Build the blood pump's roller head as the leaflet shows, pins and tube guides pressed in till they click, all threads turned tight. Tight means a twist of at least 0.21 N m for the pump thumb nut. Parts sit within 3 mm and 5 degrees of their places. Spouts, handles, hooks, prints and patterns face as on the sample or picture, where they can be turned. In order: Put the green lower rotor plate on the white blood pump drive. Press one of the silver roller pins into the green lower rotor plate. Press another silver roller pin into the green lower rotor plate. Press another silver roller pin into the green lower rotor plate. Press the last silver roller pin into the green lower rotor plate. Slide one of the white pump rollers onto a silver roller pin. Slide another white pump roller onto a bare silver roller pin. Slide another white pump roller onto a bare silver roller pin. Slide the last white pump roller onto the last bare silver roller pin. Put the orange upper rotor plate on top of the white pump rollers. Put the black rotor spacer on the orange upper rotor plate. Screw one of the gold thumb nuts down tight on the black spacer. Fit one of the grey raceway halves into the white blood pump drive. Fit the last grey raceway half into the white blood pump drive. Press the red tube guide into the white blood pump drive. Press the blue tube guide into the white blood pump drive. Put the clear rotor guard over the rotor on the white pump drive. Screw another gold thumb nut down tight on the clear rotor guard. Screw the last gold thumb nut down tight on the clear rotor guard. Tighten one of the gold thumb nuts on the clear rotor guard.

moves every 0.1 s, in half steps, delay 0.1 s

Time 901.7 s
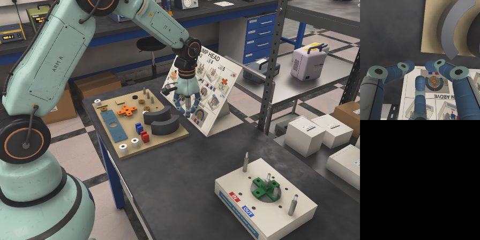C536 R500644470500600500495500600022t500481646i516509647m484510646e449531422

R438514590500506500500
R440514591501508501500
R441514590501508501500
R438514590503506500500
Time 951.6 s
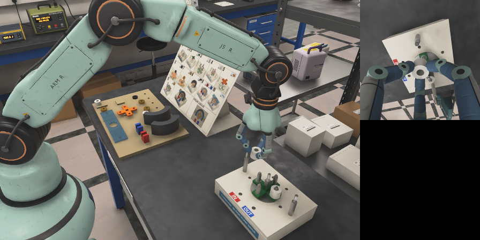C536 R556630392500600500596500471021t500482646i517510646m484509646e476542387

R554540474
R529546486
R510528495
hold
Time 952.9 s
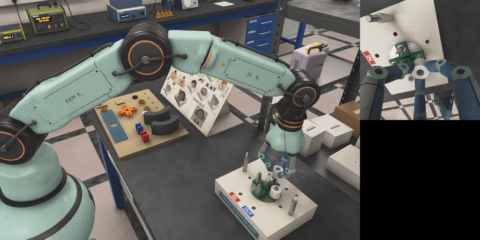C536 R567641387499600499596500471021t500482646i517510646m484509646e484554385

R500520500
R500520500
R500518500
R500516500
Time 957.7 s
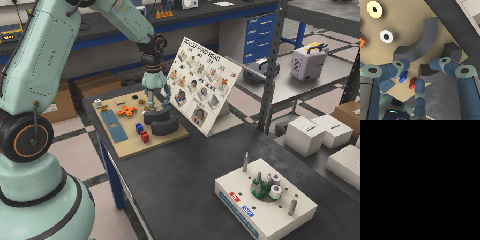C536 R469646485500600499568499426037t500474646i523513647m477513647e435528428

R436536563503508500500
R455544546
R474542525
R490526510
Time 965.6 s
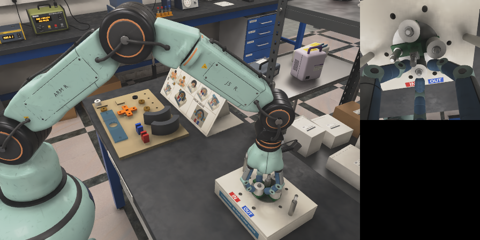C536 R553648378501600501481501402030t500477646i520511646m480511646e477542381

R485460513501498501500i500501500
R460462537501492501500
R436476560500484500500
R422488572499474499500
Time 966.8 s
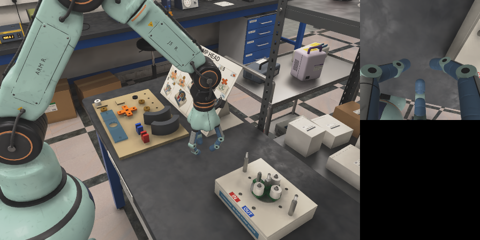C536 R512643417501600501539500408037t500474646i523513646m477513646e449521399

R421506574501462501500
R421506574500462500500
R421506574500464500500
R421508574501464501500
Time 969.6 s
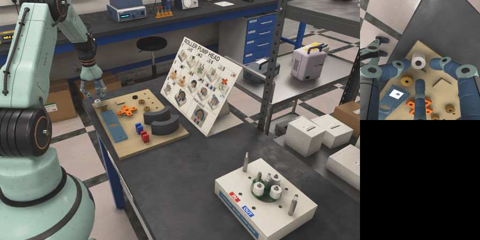C536 R399657522501600500583500556037t500474646i523513646m477513646e404543452

hold
R499516499
R498530496t500504500i496498500m504498500
R500532497
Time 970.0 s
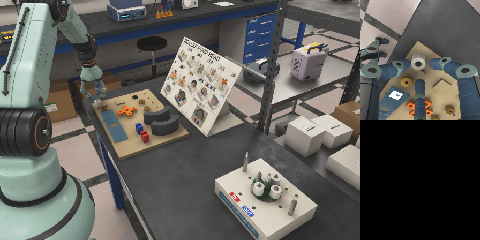C536 R399659522500600500583500556037t500474646i523513646m477513646e404544453

R500528497m504498500
R500516497t500504500i496498500m504497500
R500504500i496498500
Rt500504500i496498500m504497500
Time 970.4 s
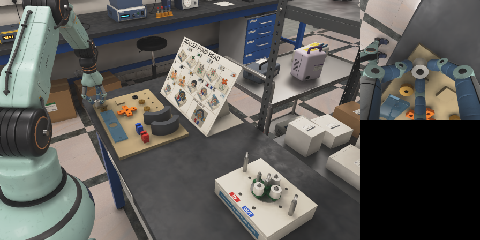C536 R399663521500600500583500556026t500479646i519510646m482511646e404546454

R500500500t500499500i499500500m501500500
Rt500504498i494497497m506496497
Rt500509496i488493494m512493494
R501496499t500513494i484491491m516491491
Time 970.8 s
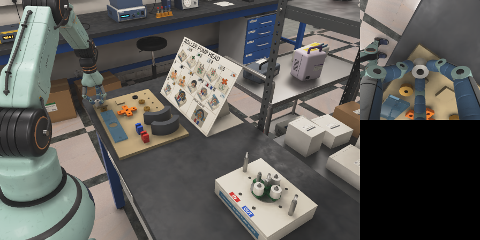C536 R399663521500600500583500556023t500480646i517510646m483509646e404546454

R506478497
R514458488t500511495
R538454467500496500500i485491492
R563458447500492500500m515493492
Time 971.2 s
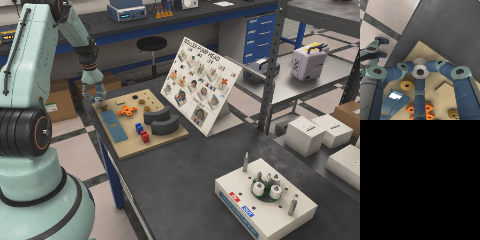C536 R401657519500600501582499557021t500481645i516509646m484509646e406540450

R578468436499488501500
R582476432497486500500
R582482432499484499500
R584484430499484499500
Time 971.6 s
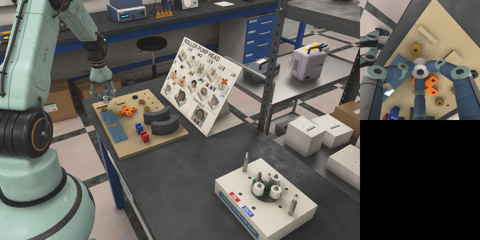C536 R418651505500600500577500564021t500481645i517509646m484509646e415530439

R585484429499484499500
R582484432500484500500
R581486433500484500500
R582486432499484499500
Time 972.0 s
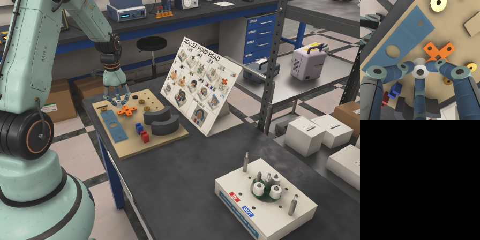C536 R436648490500600501568499573021t500481645i517509646m484509646e422523429

R584486430499484499500
R584486430499484499500
R584486430499484499500
R582484432499484499500
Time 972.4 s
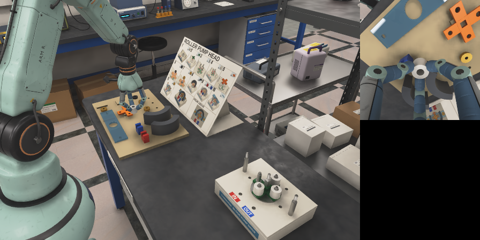C536 R455645474500600501558499581021t500481645i517509646m484509646e428519419

R585484432499484499500
R584486430499484499500
R582488432497486500500
R582486432499486499500
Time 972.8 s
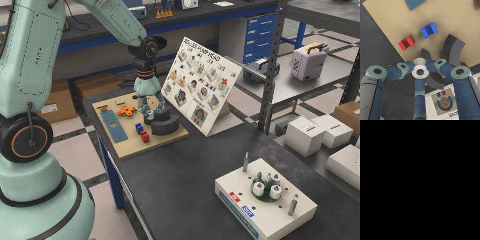C536 R473641459500600501548499588021t500481645i517509646m484509646e434518411

R584486430499484499500
R584484430499482499500
R584486433499484499500
R582486432499484499500
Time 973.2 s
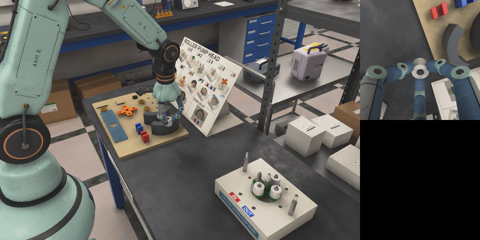C536 R491638444500600501537499593021t500481645i517509646m484509646e440518405

R582486432499484499500
R584486430499484499500
R585488432499484499500
R585486432499484499500
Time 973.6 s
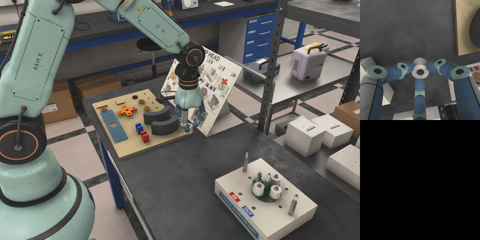C536 R509635428500600501525499597021t500481645i517509646m484509646e447520400

R584486430499484499500
R584486430499484499500
R584486430499484499500
R584488430499484499500
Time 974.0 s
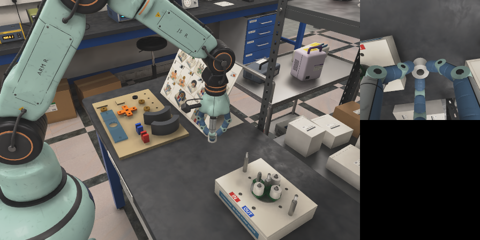C536 R528632413500600500513500599021t500481645i517509646m484509646e457525395

R582492432500484500500
R582498432500486500500
R581510433500488497500i485490491m515494492
R571522441500490497500
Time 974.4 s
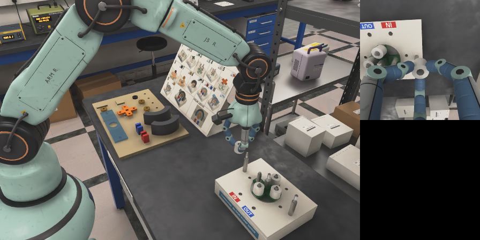C536 R546630398499600500502500600021t500481645i517509646m484509646e469535389

R549536459499494499500
R526542478
R511528491
hold
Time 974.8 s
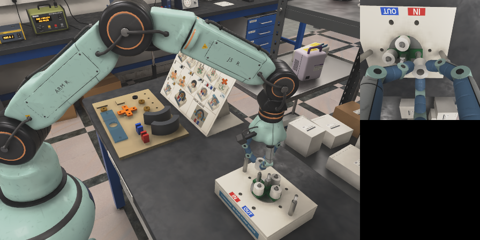C536 R556638389500600500498500600021t500481645i517509646m485509645e476542386

hold
hold
R500504500
R500508500500500503500
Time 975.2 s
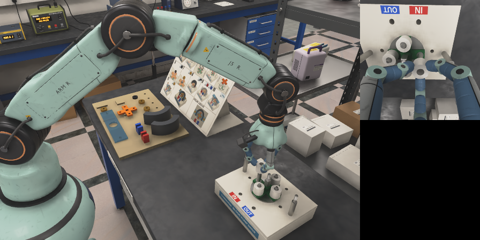C536 R556638389500600500498500600021t500481645i517509646m485509645e476542387

R500512500
R500516500
R499518499
R499518499
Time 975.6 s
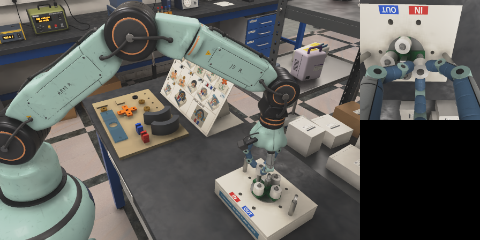C536 R556641389499600500498500600021t500481645i517509646m485509645e478544387

R500518500
R500520500
R500518500
R500516500
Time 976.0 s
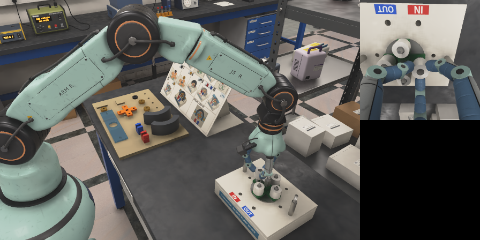C536 R556646389499600500498500600021t500481645i517509646m485509645e479546387

R500512503
R499508501i484491491m513493493
R500504500
hold
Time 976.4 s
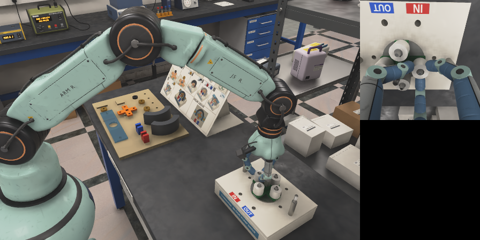C536 R556648389499600500498500600021t500481645i517509646m485509645e479546387

hold
Rt500508497i488493494m511495495
Rt500503499i496498498m504498499
Rt500499500i501500500m499501500
Rt500497500i502501500m498501500
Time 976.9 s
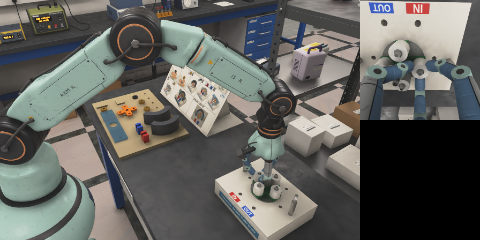C536 R556648389499600500498500600023t500480646i518509646m484509646e479546387

hold
hold
hold
hold
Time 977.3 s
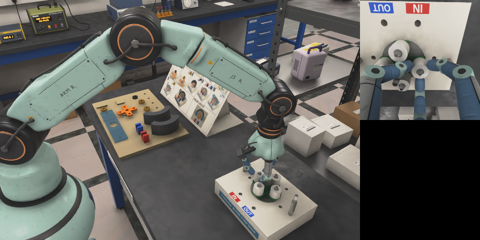C536 R556648389499600500498500600026t500479646i519510646m482510646e479546387

R500494500
R499474501
R495452506
R477440522i501501500m498501500
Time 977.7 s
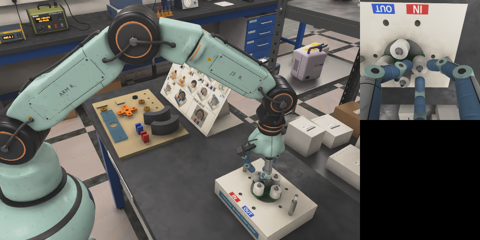C536 R556642390499600500498500600027t500478646i519510646m482510646e477544387

R455442543t500494500i506504500m493504500
R436460560t500482501i516510501m483510501
R425484572t500471501i525515501m474515501
R422502575i521513500
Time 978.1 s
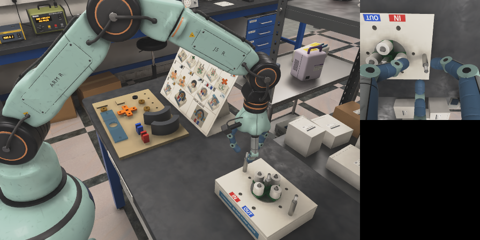C536 R543634402499600500498500600059t500461647i532518647m468518647e466532392

R424510574501502501500t500486500
R424512574
R424512574t500498500
R424514574
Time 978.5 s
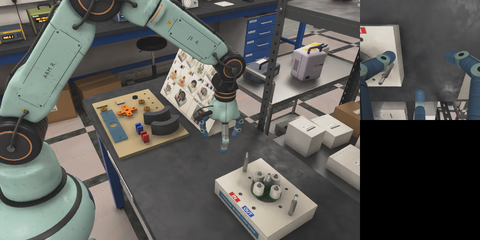C536 R526637418499600500499500600088t500448647i545526647m455526647e457526399

R422514575500502500500
R425512572
R424514574
R422514575
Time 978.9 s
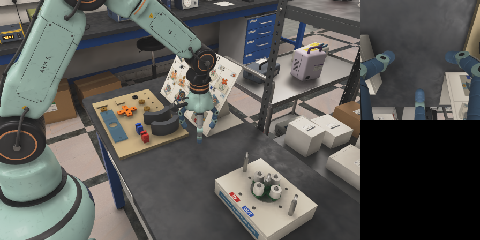C536 R509640435500600500500500600089t500447647i546527646m455526647e449523405

R424514574
R425514575501502501500
R424514574
R424514574
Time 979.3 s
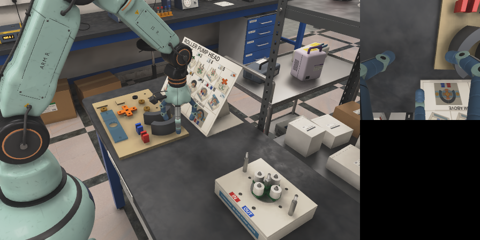C536 R492643451500600500501500600089t500447647i546527646m455526647e442522412

R424514574
R425514572
R424514574500502500500
R424514574
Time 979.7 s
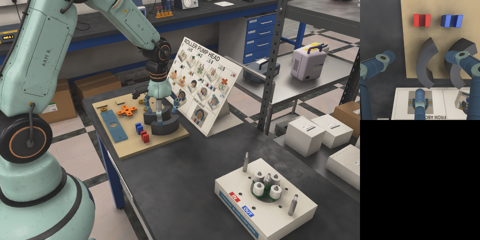C536 R475646468500600499502501600089t500447647i546527646m455526647e437523419

R424514574
R424514574
R425514572503502500500
R424516574
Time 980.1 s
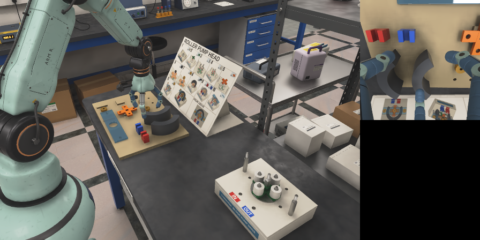C536 R458649484501600500503500600089t500447647i546527646m455526647e431526428

R425516572
R426518571
R433522566
R447526552
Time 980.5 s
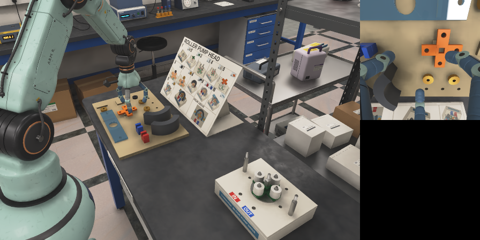C536 R442653500501600500503500600089t500447647i546527646m455526647e425532439

R465524535
R482514516
R496506504
R500500500
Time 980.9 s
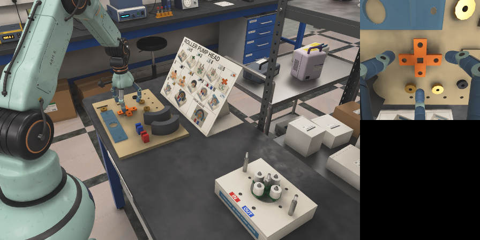C536 R437657504500600500503500600089t500447647i546527646m455526647e423535443

hold
R500502500
R500518500500502500500
R500534500t500505500i496497500m504498500
R501540501
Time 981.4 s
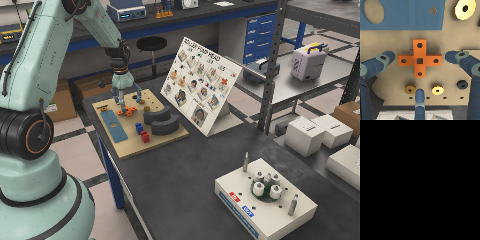C536 R437659504500600500504500600089t500447647i546526646m455526647e423537444

R501536501t500505500i496497500m504498500
R500520500t500505500i496498500m504498500
Rt500505500i495498500m504498500
Rt500505500i496498500m504497500
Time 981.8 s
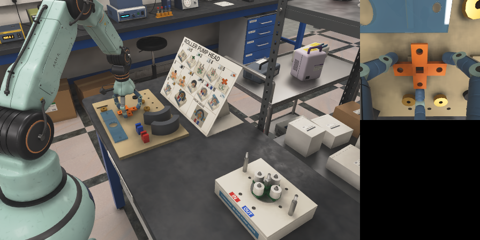C536 R437665505500600500504500600077t500454647i541523646m459524647e424540447

R500500500t500505500i496498500m500500499
Rt500500499i496498500
Rt500499500i496498500
Ri496498500
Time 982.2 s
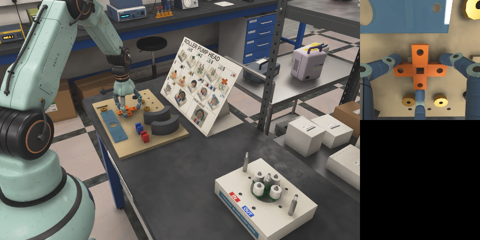C536 R437665504500600500504500600074t500456647i537521647m459524646e424540446

Ri495498500
Rt500503499i496498499m504498500
Rt500510498i489494497m513493498
Rt500516496i481490494m521489496
Rt500516496i479489493m523488494
R501496499t500515496i478491493m526486493
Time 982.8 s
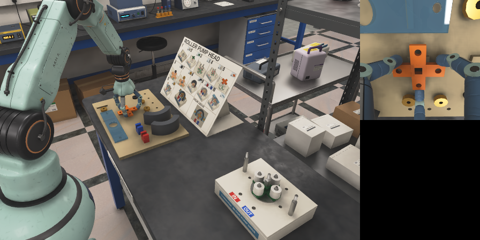C536 R437665504500600500504500600063t500463645i532515645m459522646e424540446

R504476496i481496495m527485493
R510454490i482500496m525485494
R531446469i483502496
R556448446t500511498i482502496
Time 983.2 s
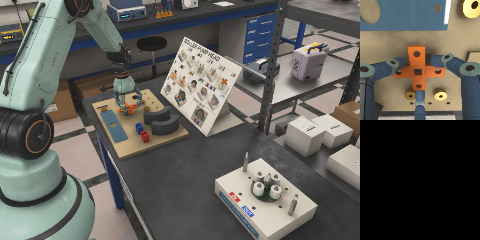C536 R439659503500600501504499600059t500466645i529511645m459524646e425534441

R570458431t500510498m525484493
R575470425
R576478424i482501495
R578482425497498500500
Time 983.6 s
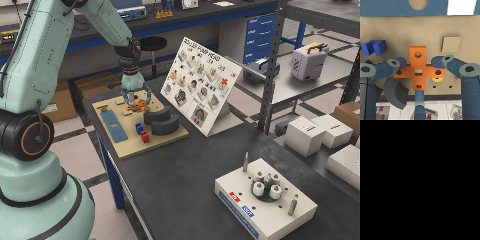C536 R454650487500600501504499600059t500467645i527513645m458523647e430526429

R578484425i482502495
R578484425t500511496i485493494m528486493
R578486422
R579486421499498499500
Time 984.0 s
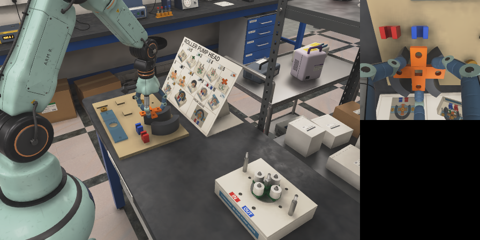C536 R471647470500600500503500600058t500467645i527512645m458524647e436523420

R576484424t500510497i484497494m526484493
R578484425
R578486425i483500495m525483493
R579486421
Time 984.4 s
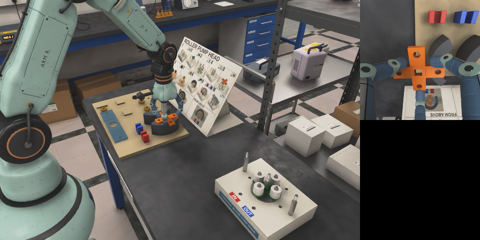C536 R488644453500600500502500600057t500468645i527510644m459524647e442521411

R579484421500498500500
R578484425
R579484423i484501496m525483493
R578486422
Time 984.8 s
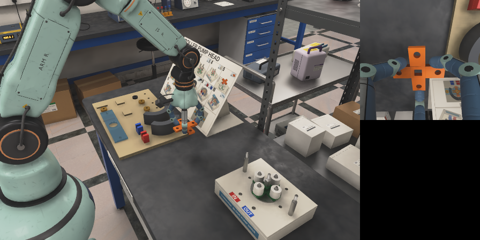C536 R506640436499600501501499600057t500468645i527510644m458523647e448522404

R578486422
R578486425
R578486425499498499500
R576484424
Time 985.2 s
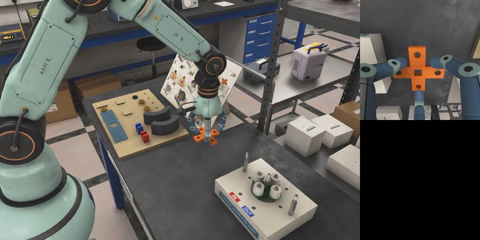C536 R523637419499600501501499600057t500468645i526511644m457523647e456525398

R576486424
R579486423i484502495
R581488422
R578490422
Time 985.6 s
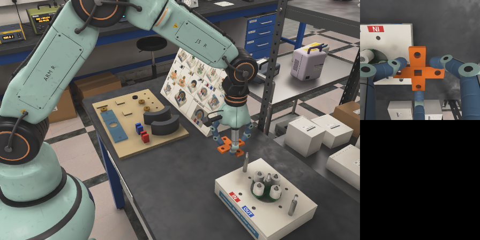C536 R540633402499600501500499600057t500468645i526511644m457523647e466532391

R575496425499498499500
R571502429
R556514446i487495495m528486493
R540522463
